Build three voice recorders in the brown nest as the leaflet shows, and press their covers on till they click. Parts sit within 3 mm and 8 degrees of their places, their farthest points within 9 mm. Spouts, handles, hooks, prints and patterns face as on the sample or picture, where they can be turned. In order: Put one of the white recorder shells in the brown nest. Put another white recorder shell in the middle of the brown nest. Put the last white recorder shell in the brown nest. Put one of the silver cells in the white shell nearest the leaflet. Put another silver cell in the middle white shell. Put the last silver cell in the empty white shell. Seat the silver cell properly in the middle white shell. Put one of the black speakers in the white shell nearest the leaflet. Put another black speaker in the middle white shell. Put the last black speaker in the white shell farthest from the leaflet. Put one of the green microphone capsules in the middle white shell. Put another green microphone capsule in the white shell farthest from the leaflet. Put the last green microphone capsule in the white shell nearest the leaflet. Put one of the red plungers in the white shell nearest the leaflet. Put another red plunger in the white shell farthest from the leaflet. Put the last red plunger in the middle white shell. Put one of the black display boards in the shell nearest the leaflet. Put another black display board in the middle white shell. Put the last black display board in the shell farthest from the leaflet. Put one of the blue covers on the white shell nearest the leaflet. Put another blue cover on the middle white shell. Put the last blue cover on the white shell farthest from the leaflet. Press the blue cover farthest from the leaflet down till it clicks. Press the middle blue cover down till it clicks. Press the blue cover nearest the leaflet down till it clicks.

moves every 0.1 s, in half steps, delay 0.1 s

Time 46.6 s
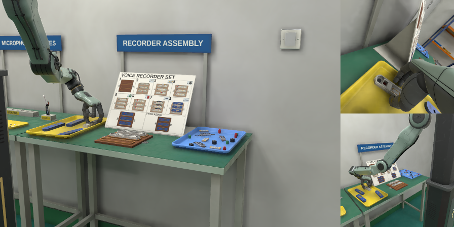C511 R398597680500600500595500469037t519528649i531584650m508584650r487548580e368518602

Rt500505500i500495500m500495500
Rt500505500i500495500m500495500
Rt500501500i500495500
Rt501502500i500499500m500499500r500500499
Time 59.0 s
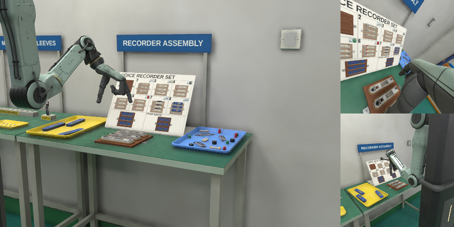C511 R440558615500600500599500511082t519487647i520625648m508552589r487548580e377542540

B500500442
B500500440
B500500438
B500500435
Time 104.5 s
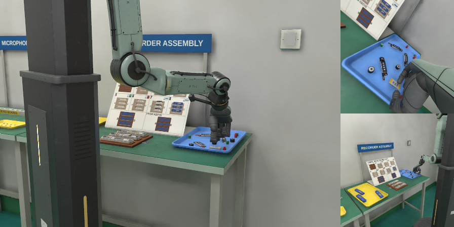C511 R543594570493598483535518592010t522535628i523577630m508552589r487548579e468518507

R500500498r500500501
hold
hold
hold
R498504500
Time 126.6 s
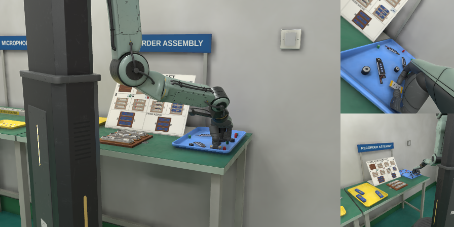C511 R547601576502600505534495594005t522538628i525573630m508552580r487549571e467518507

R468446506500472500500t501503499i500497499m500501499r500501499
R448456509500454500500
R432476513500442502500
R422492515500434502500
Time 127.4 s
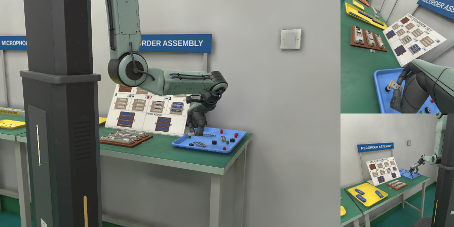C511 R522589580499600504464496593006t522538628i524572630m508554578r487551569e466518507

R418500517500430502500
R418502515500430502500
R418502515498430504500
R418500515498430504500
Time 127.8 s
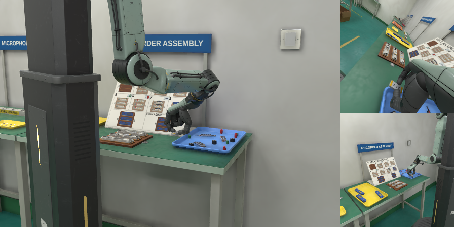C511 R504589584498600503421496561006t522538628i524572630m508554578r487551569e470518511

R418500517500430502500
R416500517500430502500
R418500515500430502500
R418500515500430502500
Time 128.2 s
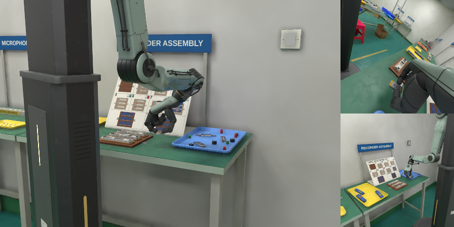C511 R486589587496600500401496513006t522538628i524572630m508554578r487551569e472517518

R416500517500430502500
R416500515500430502500
R416500515500430502500
R416500515500432502500
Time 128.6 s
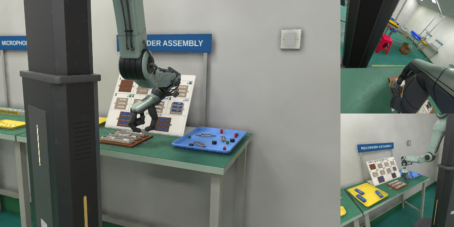C511 R468589590497600498409497460006t522538628i524572630m508554578r487551569e470515528

R418500515500432502500
R422504515500434502500
R434518513500446500500
R450530509500460500500
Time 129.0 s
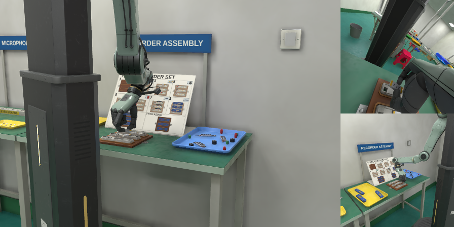C511 R449589594498600497442496419006t522538628i524572630m508554578r487551569e463512540

R472528504500478502500
R490518502500492502500
R500508500
hold
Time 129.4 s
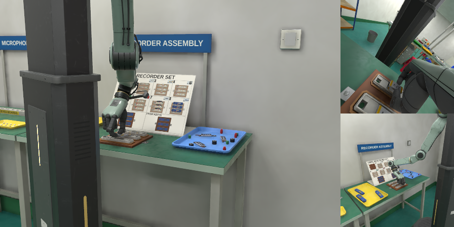C511 R442595595499600496459496409006t522538628i524572630m508554578r487551569e459509547

R500500498500500500500
hold
hold
hold
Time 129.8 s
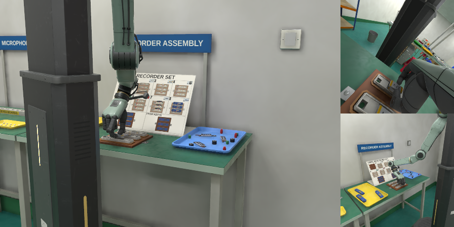C511 R442595595499600496459496409006t522538628i524572630m508554578r487551569e459509547

R500504502500502500500
R498506504500504502500
R498506502
R500504500500502500500
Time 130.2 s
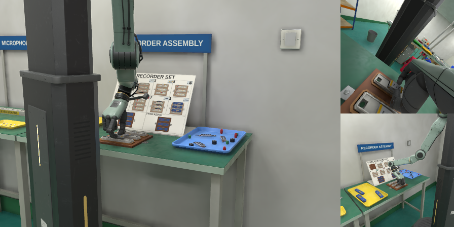C511 R442596595498600496458496409006t522538628i524572630m508554578r487551569e459508548

hold
hold
hold
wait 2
Rt500502500i500498500
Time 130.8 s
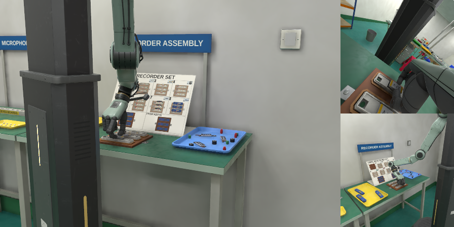C511 R442596595498600496457496410006t522538628i524572630m508554578r487551569e459508548

R500502500t501500500i500499500
Rt500499500i500501500
hold
Rt500499499i500502499
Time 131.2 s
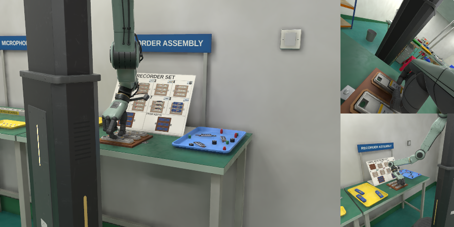C511 R442597595498600496457496410007t523537628i524573631m508554578r487551569e459508548

Rt500498500
Rt500496500i500503500
Rt500498500i500504500m500499504r500499503
Rt500499500m500499507r500499506
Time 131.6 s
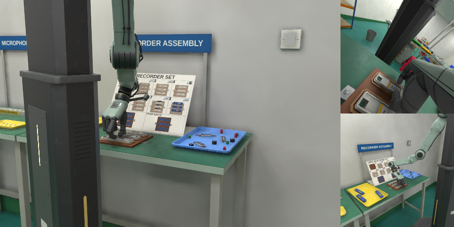C511 R442597595498600496457496410012t523534628i524576630m508554578r487551569e459508548

R500502498t500501501m500500507r500498507
Ri499501501m500500507r500499506
Rr500499504
hold
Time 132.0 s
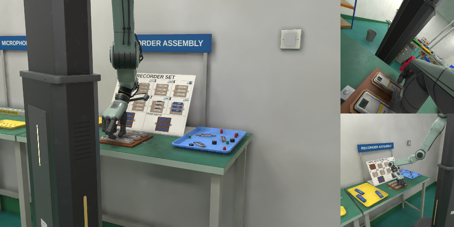C511 R442597595498600496457496410012t523534628i524579630m508553586r487548577e459508548

hold
R500496500r500500501
R502488500t499499500
R506476506t500497500i500502500m500500501
R514464514
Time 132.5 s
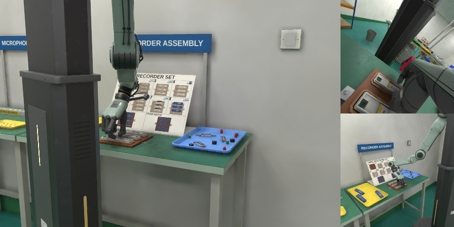C511 R442596595498600496457496410012t522534629i523579631m508553589r487548579e459509548

R526464530t500498500
R539478544
R541492545500498500500
R532500538500496500500
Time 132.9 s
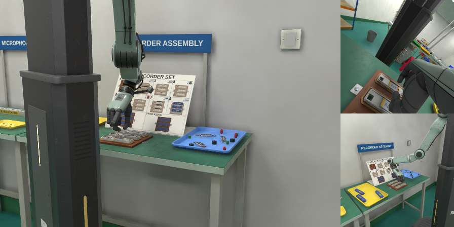C511 R448589601498600496457496410016t522532629i523581631m508553589r487548579e461507552

R520506524
R508512512500498498500
R502510502
R500504500
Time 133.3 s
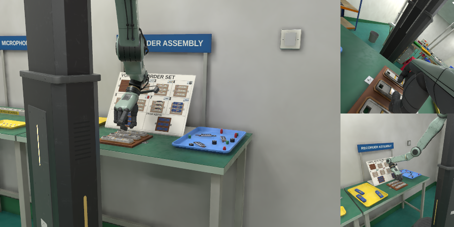C511 R453591607498600496459495409016t522532629i523581631m508553589r487548579e463502561

hold
hold
hold
R500506500
R500512500
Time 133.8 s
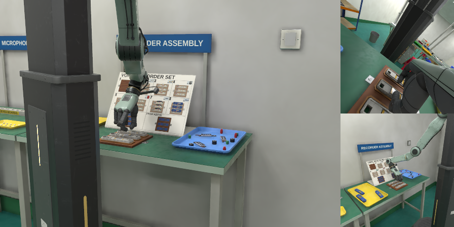C511 R453591607498600496459496409016t522532629i523581631m508553589r487548579e462501561

R500518500
R500524500
R500520500e500482518
R500510500
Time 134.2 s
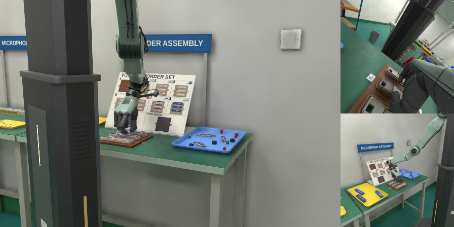C511 R453595607498600496459496409016t522532629i523581631m508553589r487548579e462499564

hold
hold
R500500500
Rt500502500i500498500
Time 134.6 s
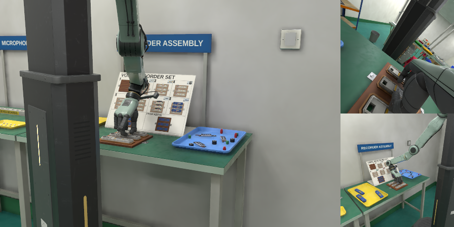C511 R453596607498600496459496409016t522532629i523581631m508553589r487548579e462498565

Rt500505500i501494500
hold
Ri501494500
Ri500494500
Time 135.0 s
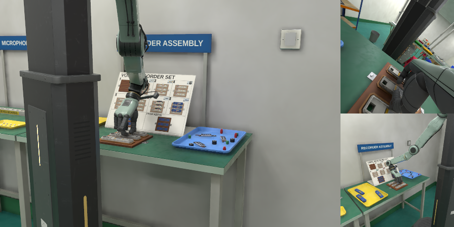C511 R453597607498600496459496409010t522536629i524576631m508553589r487548579e462498565

Rt500501500i500495500
Rt500502500i501494500
Rt500503500i501494500
Rt500500499i500498498
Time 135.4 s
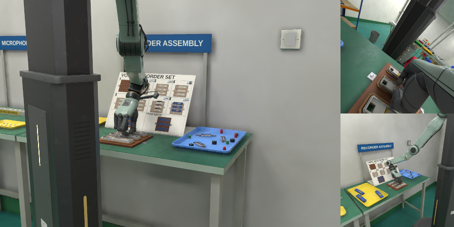C511 R453596607498600496459496409005t522537629i524570632m508553589r487548579e462498565

Rt500502498i500497497m500500497r500501497
Rm500499496r500500496
Rt501505499i501496499
Rm500500496r500500497
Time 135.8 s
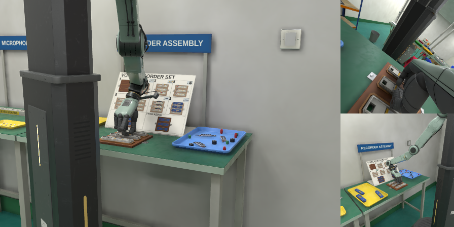C511 R453597607498600496459496409005t522537629i524570631m508552586r487549576e462498565

Rm500500496r500500497
hold
Rt500504498m500500497r500501498
R498500502
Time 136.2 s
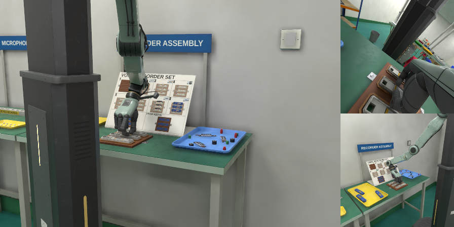C511 R453597607498600496459496409005t522537630i525570632m508552582r487548573e462498565

R494500504
hold
Rt500503498i500497498r500501499
Rt500501499i500499499r500500499
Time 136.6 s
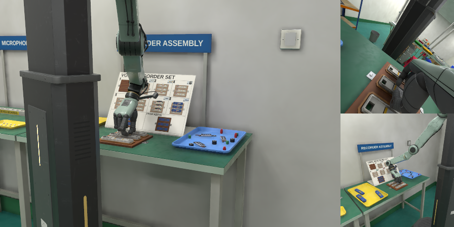C511 R452597608498600496459496409005t523537629i525570632m508552581r487550572e462497566

Rt500499500i500501500r500499500
Rr500499501
Rt500498500i500501500
Rt500497500i499505500m500500503r500500503
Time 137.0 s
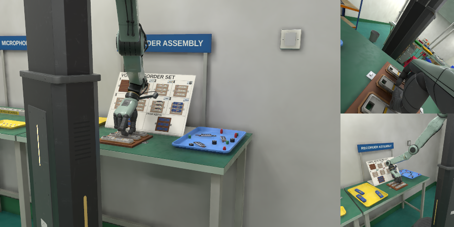C511 R452597608498600496459496409006t522536629i524571632m508552581r487549572e462497566

Rt500495500i499508499m500500506r500500505
Rt500497500m500500507r500499505
Rt500499500m500500505r500499504
Rt500502500m500500503r500500503
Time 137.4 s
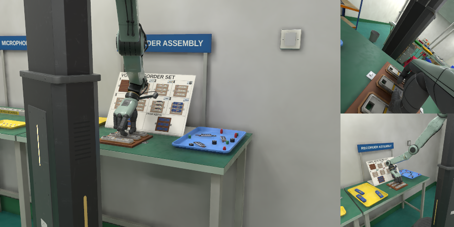C511 R452597608498600496459496409014t523532629i523578631m508552587r487548577e462497566

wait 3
Rm500500501
hold
R500498500
R500494500
R500486500
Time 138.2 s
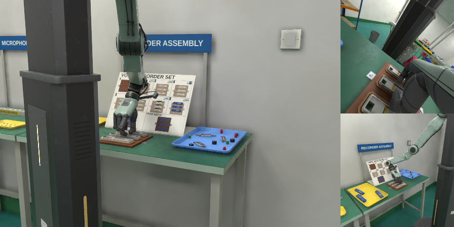C511 R452596608498600496459496409013t522534629i523579631m508552590r487549580e462497566

R500482500
R500482498
R500484498
R500490500
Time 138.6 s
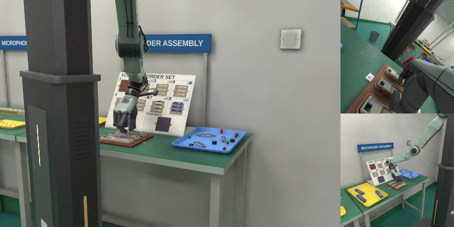C511 R452593608498600496459496409013t522534629i523579631m508552590r487549580e462499563

hold
hold
hold
R504490500500504500500t500499500i500501500
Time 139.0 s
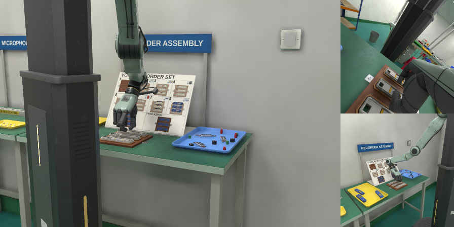C511 R452592608498600496459496409013t522534629i523579631m508552590r487549580e462500562

R512484498500512500500
R528486494500526500500
R546492491500542500500
R560498489500554500500
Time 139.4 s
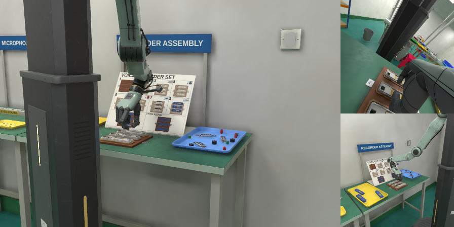C511 R456589607498600497446496416014t522533629i523580631m508552590r487549580e465502558

R568500489500562500500
R572500489500566500500
R572500487500566500500
R570500487500564500500
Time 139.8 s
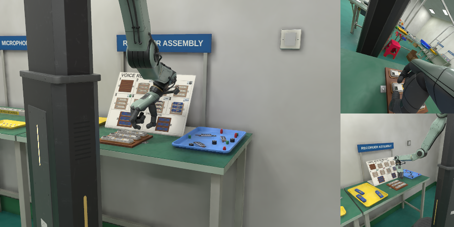C511 R471589605496600498413495451014t522533629i523580631m508552590r487549580e474507548

R568500487500564500500
R568500489500564500500
R570500489500564500500
R570500487500564498500
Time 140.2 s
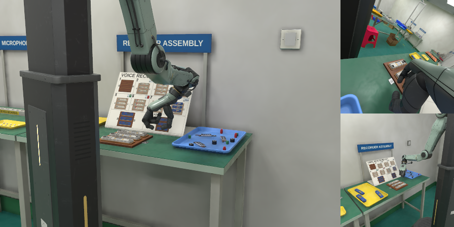C511 R485589602495600499400495493014t522533629i523580631m508552590r487549580e480511536

R568502487500564498500
R568502489500564498500
R570500489500564498500
R570500487500564498500
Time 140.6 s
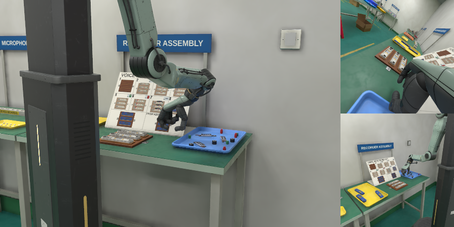C511 R503589599495600502412495548014t522533629i523580631m508552590r487549580e480514526

R570500489502566498500
R568502489502564498500
R568502487500564498500
R568500489500564498500
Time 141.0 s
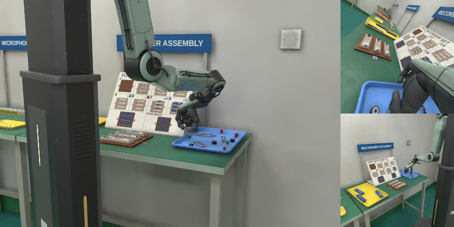C511 R518589597496600504447494584014t522533629i523580631m508552590r487549580e477516517

R568500489500564498500
R568502489500564498500
R568502489498564498500
R568502491498564496500
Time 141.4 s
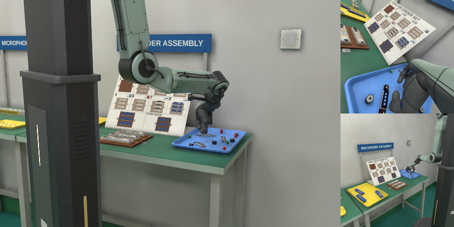C511 R532589594498600505488494599014t522533629i523580631m508552590r487549580e473517512

R564506491500562496500
R550520493500548496500
R536532496500534498500
R520532498500520498500
